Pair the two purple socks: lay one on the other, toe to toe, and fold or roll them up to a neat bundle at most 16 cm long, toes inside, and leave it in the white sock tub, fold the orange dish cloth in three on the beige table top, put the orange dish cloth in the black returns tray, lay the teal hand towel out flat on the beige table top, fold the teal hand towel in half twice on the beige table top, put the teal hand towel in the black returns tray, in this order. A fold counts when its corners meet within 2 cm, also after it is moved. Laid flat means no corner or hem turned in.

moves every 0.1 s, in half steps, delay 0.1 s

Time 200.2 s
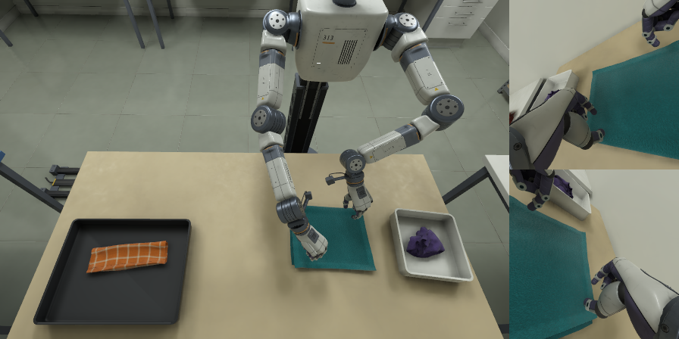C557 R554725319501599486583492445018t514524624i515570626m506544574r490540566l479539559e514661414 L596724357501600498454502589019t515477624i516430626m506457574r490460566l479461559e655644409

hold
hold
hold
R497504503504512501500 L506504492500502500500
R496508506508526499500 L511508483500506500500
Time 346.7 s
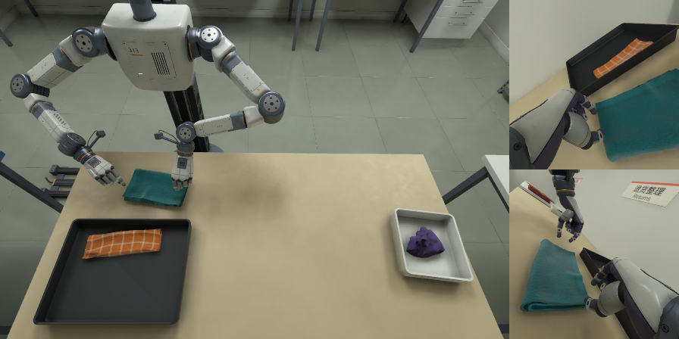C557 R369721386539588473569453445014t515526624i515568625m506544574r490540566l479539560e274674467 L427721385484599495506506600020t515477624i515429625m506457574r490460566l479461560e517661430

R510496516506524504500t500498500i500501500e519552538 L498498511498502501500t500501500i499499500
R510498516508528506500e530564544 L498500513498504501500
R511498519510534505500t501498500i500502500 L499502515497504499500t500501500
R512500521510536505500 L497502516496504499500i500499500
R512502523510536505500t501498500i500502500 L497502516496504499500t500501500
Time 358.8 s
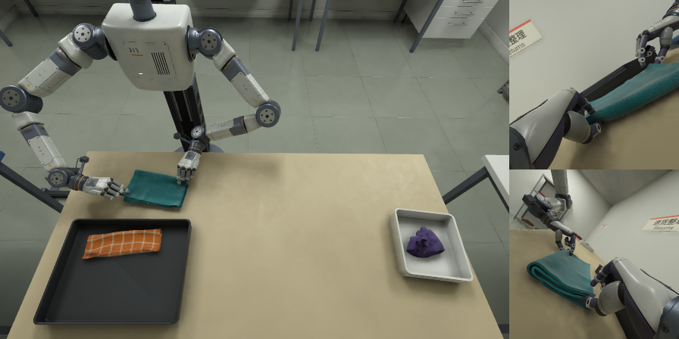C557 R370730378561579491578438489007t515530624i516562625m507543574r490540566l479539559e285665439 L425736394477576440514564575000t516462623i516439625m506455563r490457556l478458551e517685446

Rt500505499i500495499r500500499
R502498499t501509498i502491497m500500497r500500497l500500498
Rt501514496i502486495
Rt499496502i499505502m500500501r500500502l500500501
Rt499492503i498509503r500500502
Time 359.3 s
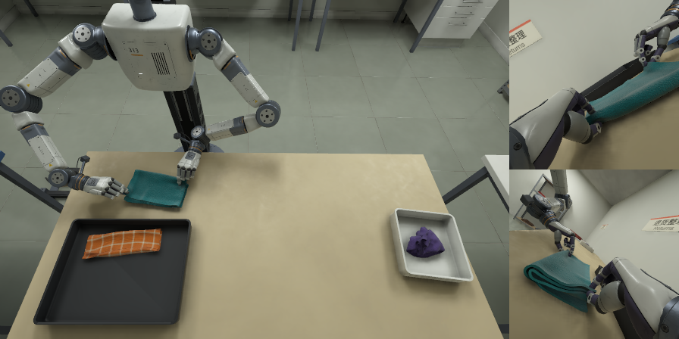C557 R371730377561579491578438489000t516538622i517555623m507543571r490540563l479539557e285665438 L424736394477576440514564575000t516462623i516439625m506455563r490457556l478458551e517685446

Rt499491502i498510502r500500502
Rt500497500i500503500
hold
Ri500499500
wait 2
R496502499
R492502501
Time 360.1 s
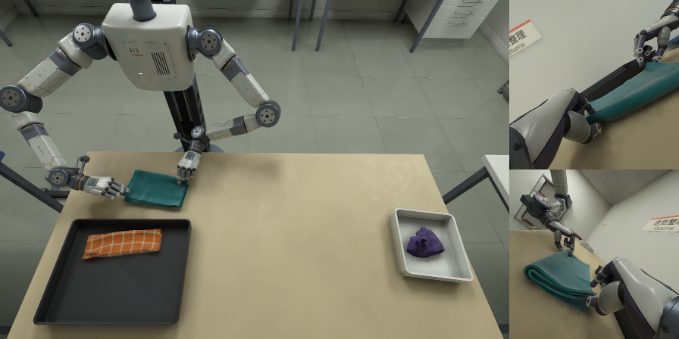C557 R371730377561579491578438489008t515530624i515563625m507543574r490540566l479539560e285665438 L425736394477576440514564575000t516462623i516439625m506455563r490457556l478458551e517685446

R490502501
R490502501
hold
hold
R500500500
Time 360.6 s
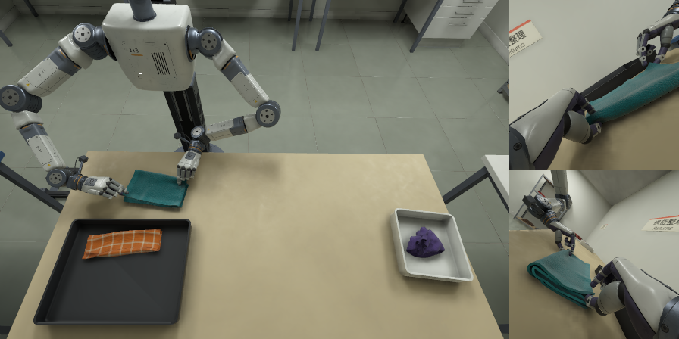C557 R369730378561579491578438489008t515530624i515563625m507543574r490540566l479539560e284665439 L425736394477576440514564575000t516462623i516439625m506455563r490457556l478458551e517685446

hold
Ri500499500
R504498499t500505499i500495499m500500499l500500499
R506496498t500504500i500497500m499500500l500499500
R508496499t500503499i500497499
R506500500t500502501i500497501m500500501
R502502499t500499500i500499500l501500500
R498504501t500505499i501495499m500500499r500500499l501501499
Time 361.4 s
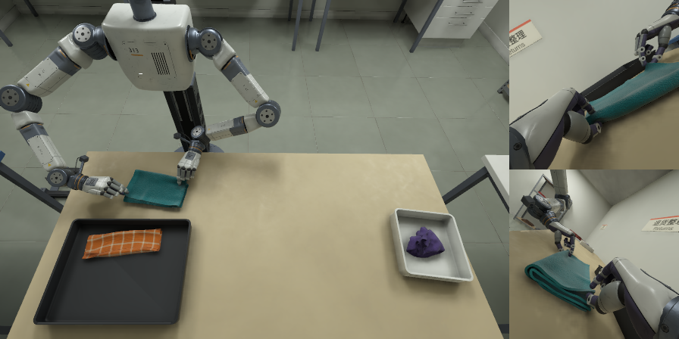C557 R370729377561579491578438489001t515534624i516559625m506543574r490540566l478538560e284665439 L425736394477576440514564575000t516462623i516439625m506455563r490457556l478458551e517685446

R496504501t500504500i501495500m500501500r500500501l500501500
R496504499i500497501r500500501
R496502499t500502501i500496501m500500501
Rt500504500i501494499
Rt500506500i501493498
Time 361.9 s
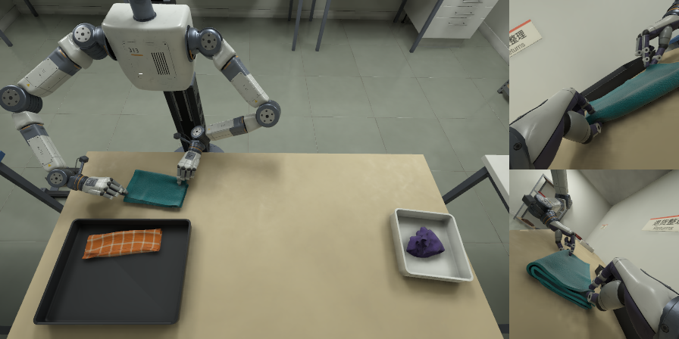C557 R370730377561579491578438489000t515537625i516554626m506544574r490540566l478539560e284665439 L425736394477576440514564575000t516462623i516439625m506455563r490457556l478458551e517685446

Rt500507499
Rt500506498
Rt501511496i502488496m500500498r500500498l501500499
Rt501516494i503483494m500500497r500500497l501500497
R502498493t501517494i503482493m500500497r500500497
R502496487m500500497r500500497l501500497
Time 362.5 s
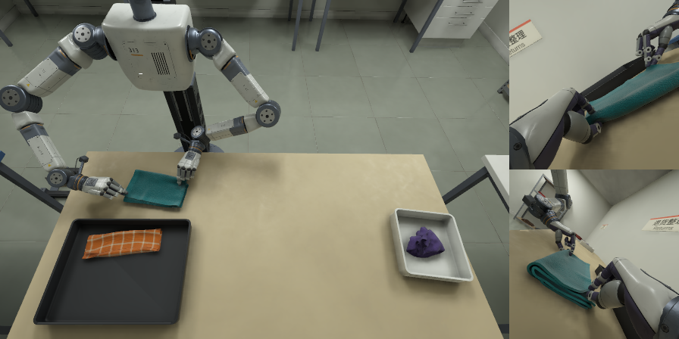C557 R370730378561579491578438489000t515538625i516552626m506544573r490540565l479539558e284665439 L425736394477576440514564575000t516462623i516439625m506455563r490457556l478458551e517685446

R502498482m500500497r500500497
R502500480t501516494m500500497r500500497l500500498
R502502482m500500497r500500497l500500498
R500502483m500500497l500500498
R500502489m500500497r500501497l500501498
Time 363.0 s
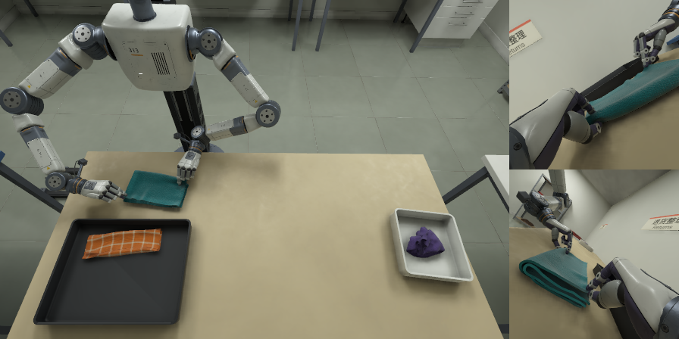C557 R370730373561579491578438489000t513542624i522549625m506544568r490540560l479540554e287666436 L425736394477576440514564575000t516462623i516439625m506455563r490457556l478458551e517685446

Rm500500497l500501498
Rm500500497
Rm500501498r499501499l500501499
hold
Rt502510496i497489495m500500502r500500501l500500501
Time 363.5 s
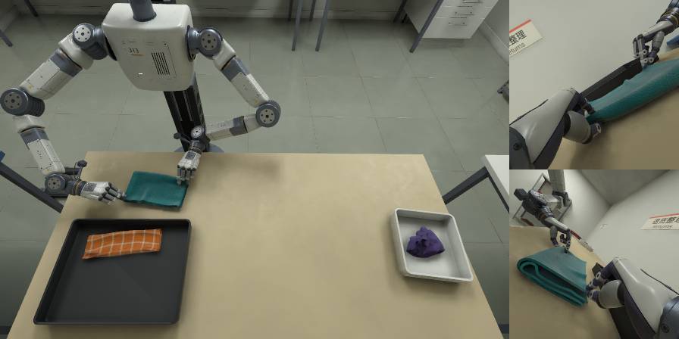C557 R370730372561579491578438489000t513542624i522549625m506544563r490541557l478541552e287666436 L425736394477576440514564575000t516462623i516439625m506455563r490457556l478458551e517685446

R502498499t502502499i496498498m500499507l500499503
R504498499t503494500i497508500m500499509r500499506l501498506
R505496496t505494501i499508500m500499508
Rt506491501i498511500m500500505l500500503
R504498499t502493500i498508500r500500502l500500502
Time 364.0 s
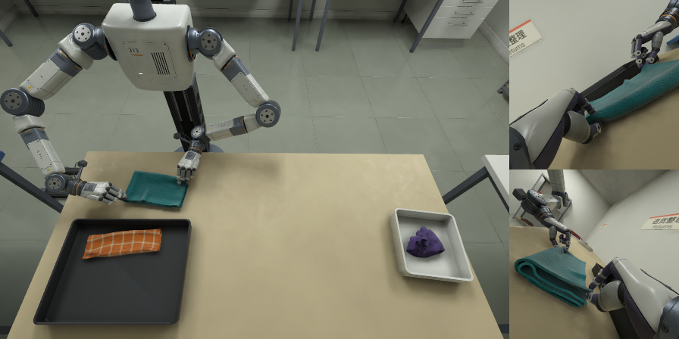C557 R371730372561579491578438489000t515536624i517557625m506543573r490540563l479539557e288666435 L425736394477576440514564575000t516462623i516439625m506455563r490457556l478458551e517685446

R504498499t500495500i499505500r500500502l500500502
Rr500500502
R487498498r500500502
R470498500
R463504502
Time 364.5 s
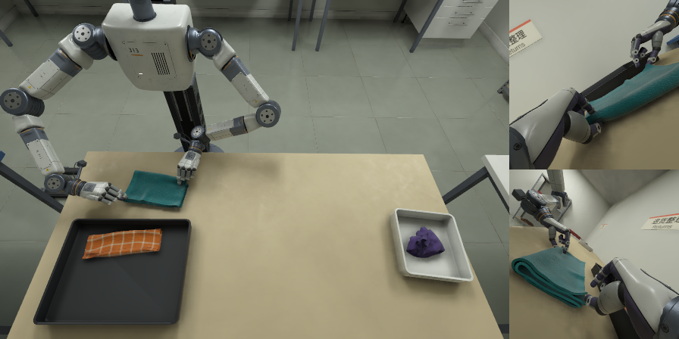C557 R369729371561579491578438489008t515530624i515563625m506543575r490540566l478539560e288665435 L425736394477576440514564575000t516462623i516439625m506455563r490457556l478458551e517685446

R462512507
R466522512
R474528516
R485520512
R495508504
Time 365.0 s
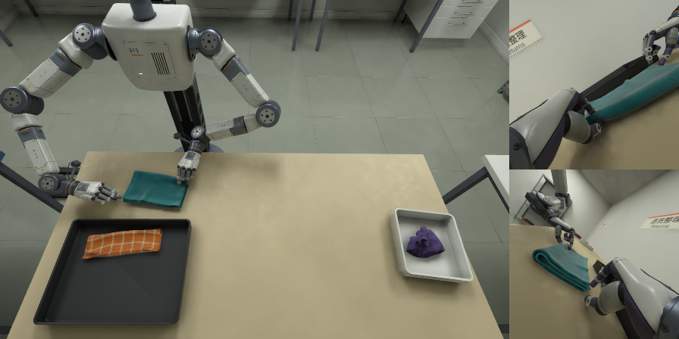C557 R361734374561579491578438489008t515530624i515563625m506543575r490540566l478539560e285666439 L425736394477576440514564575000t516462623i516439625m506455563r490457556l478458551e517685446

hold
hold
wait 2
R503490509504514505500t500499500i500502500
R504480518505528509500t500498500i500503500
R502474525504534511500 L500500500
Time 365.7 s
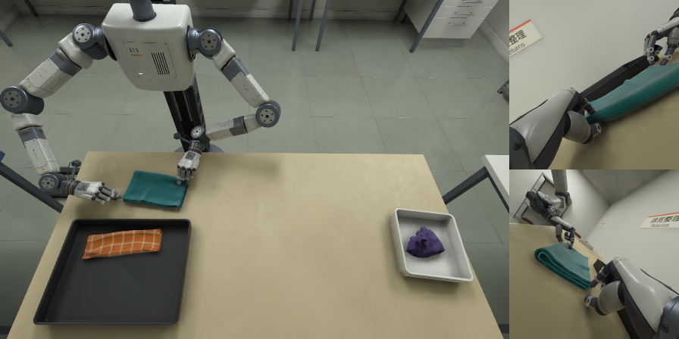C557 R361734375560580490578439486008t515530624i515563625m506543575r490540566l478539560e284666440 L425736394477576440514564575000t516462623i516439625m506455563r490457556l478458551e517685446

R502474525506534511500t500498500
R503474522508536510500
R505476521508536510500t500498500i500502500
R505478521508534510500
R505478521510534509500t500498500i499502500
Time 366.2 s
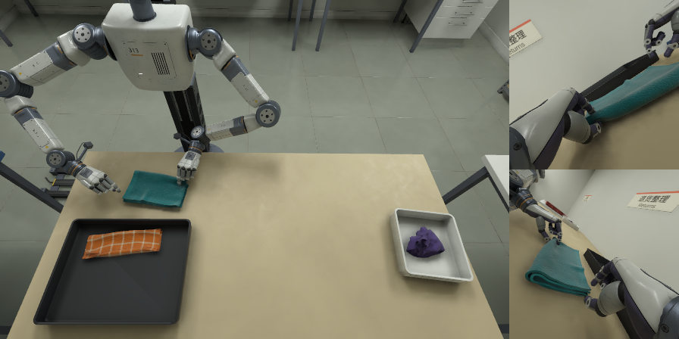C557 R362727380546586478575449458012t515527624i516566625m506543575r490540566l478539560e274658452 L425736394476576440514564575000t516462623i516439625m506455563r490457556l478458551e517685446

R505480521509536507500
R508482523509536507500t500498500i499502500
R510486524511534507500
R512486523511536507500i500502500
R514490523510536505500t500499500
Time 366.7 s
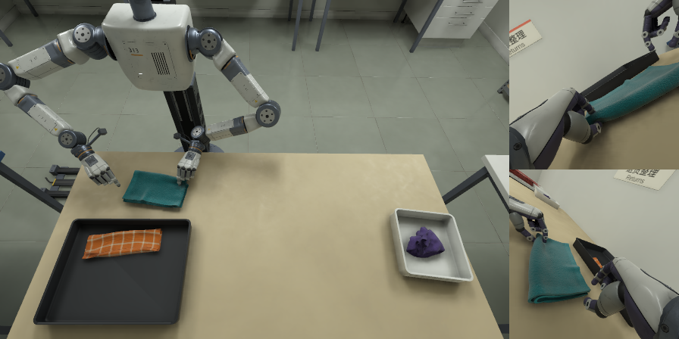C557 R363722386532591473560459432016t515525624i515569625m506543575r490540566l478539560e270655458 L424736394477576440514564575000t516462623i516439625m506455563r490457556l478458551e517685446

R516492522510534505500t500499500i500501500
R519496523510534503500t500499500
R521498524510536503500t500498500i500501500
R524502526511536502500
R526504525511536500500i500502500
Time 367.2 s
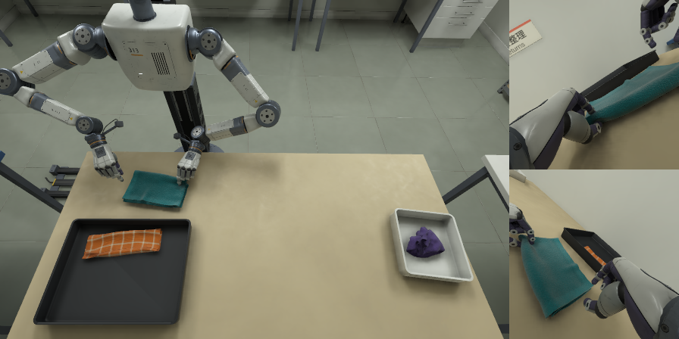C557 R367720393520594474536468413018t515524624i515570625m506543575r490540566l478539560e273661456 L425736394477576440514564575000t516462623i516439625m506455563r490457556l478458551e517685446

R525506523509536501500
R526506525509536501500t500499500
R526506525511536500500
R526508525510536499500t500499500i500501500
R526516525510536499500
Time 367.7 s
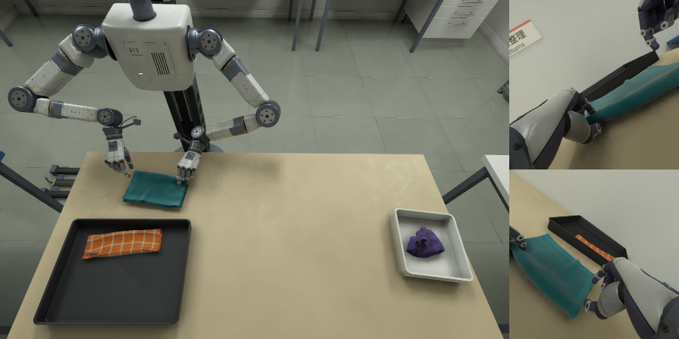C557 R374722400512597477506476403021t515522624i515572625m506543575r490540566l478539560e283675448 L425736394477576440514564575000t516462623i516439625m506455563r490457556l478458551e517685446

R523526524508534499500e559554480
R514542516506522500500e540540492
R506554506502510499500e517526507
R501556502e506518513
R500544500e503510509
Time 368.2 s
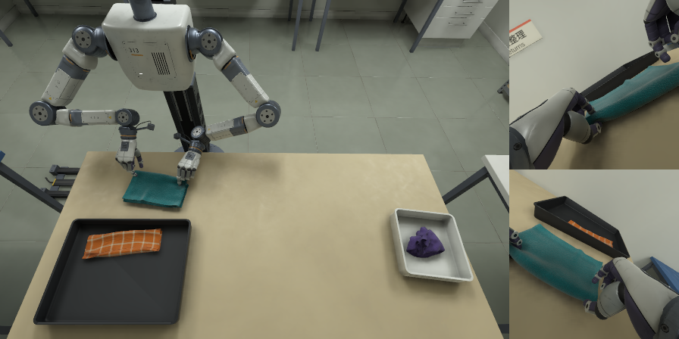C557 R378730404509598481482483403021t514522624i515573625m506543575r490540566l478539560e295687445 L425736394476576440514564575000t516462623i516439625m506455563r490457556l478458551e517685446

R500526500
R500512500t501500500i500501500
R499506498494500502500t501505500i501496500m500500499r500500499
R499504496489500504500t500503500i500497500r500501500
R500504494486500503500i500497500r500500501
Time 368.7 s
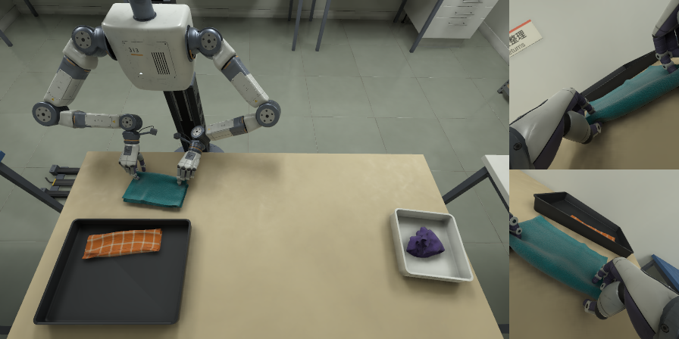C557 R378736404509597478482480404020t515523624i515572625m506543574r490540566l478539560e295688446 L425736394477576439514564575000t516462623i516439625m506455563r490457556l478458551e517684446

R500504494484500503500t500502500r500500501
R497504492484500503500t501508498i501494499m500500498r500500498l501500498
R497504492484500503500t501514496i501488497m500500497r500500497
Rt501515496i502486497m500500497r500500497l501500497
Rm500500497r500500497
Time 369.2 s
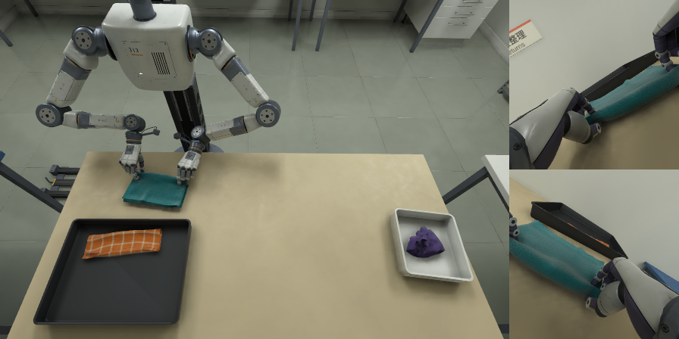C557 R378736402506593465483466407007t516532623i516564624m506543572r490540565l479539558e296691448 L425736394477576440514564575000t516462623i516439625m506455563r490457556l478458551e517685446

Rt501508498i501490497m500500497r500500497l500500498
Rt501506499i501492498m500500497r500500497l500500498
R499502498498500501500m500500497r500500497l500500498
R499502498492500503500t501508498i501489497m500500497r500500497l500501498
R497504499486500503500t501509498m500500497l500501498
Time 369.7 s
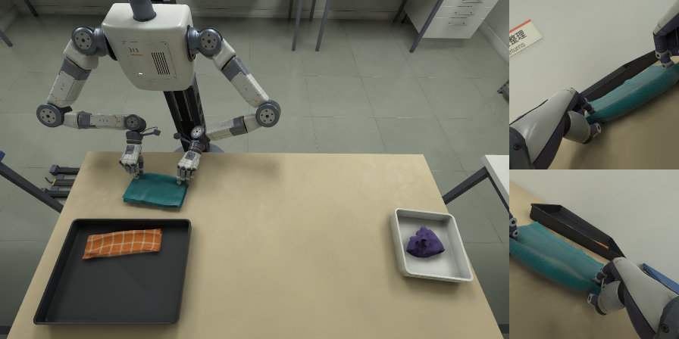C557 R378736402505592462483464408000t516538622i517562624m507543566r490540560l479540554e297691448 L425736394477576440514564575000t516462623i516439625m506455563r490457556l478458551e517684446

R499504498482500504500i501488496r500501498l500501498
R499504496482500504500t502510497i502487496m500501498l500501498
R499504496482500502500r500501498
R499504496482500502500m500501499r499501499l500501499e504504501
R499504498482500504500i502486495
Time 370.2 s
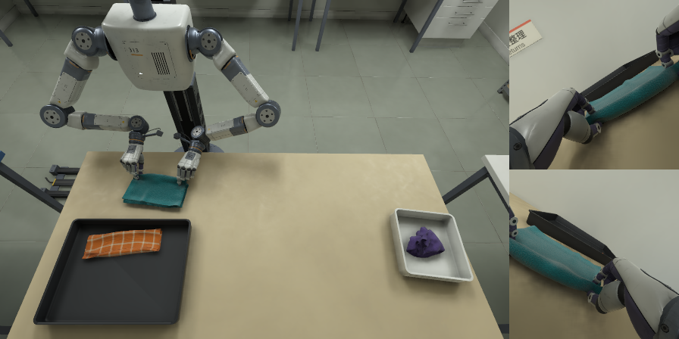C557 R378736401503586450484451414000t515539622i516561625m507544563r490541557l478541552e298693450 L425736394477576440514564575000t516462623i516439625m506455563r490457556l478458551e517684446

R499502496482500504500r500502499
R499504496482500504500
R499504496482500504500t501509497
R499502498488500502500
hold
